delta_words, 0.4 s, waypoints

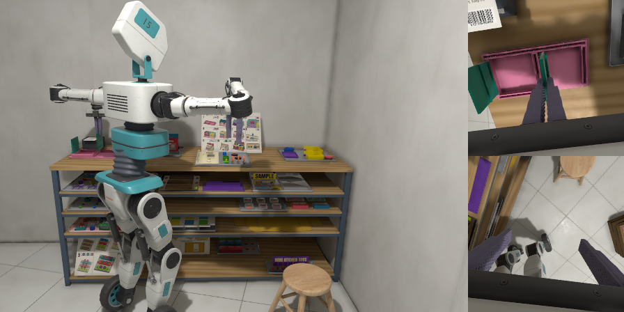R 6 326 1567, 0 100 0, 35 0 -94, 128. L -851 426 2059, 0 100 -1, 100 0 6, 5. Base. Camera 565, 1 26 97, 100 -2 0

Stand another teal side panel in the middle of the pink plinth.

R right 0 L left 26 down 4 near 7 tipaway 0 close 5 B500500500
